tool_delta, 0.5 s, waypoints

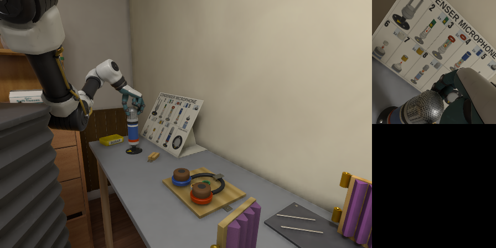R -249 201 943, 1 100 -1, 78 0 63, 36, tips 11 20 124, 23 74 125, 5 68 123, -10 43 56, -22 41 51. Base. Camera 402, 0 26 97, 100 -2 0

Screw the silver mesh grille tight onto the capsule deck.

R506499499500501513482t507535488i500481495m500489496r500500500l501499501 B500500500
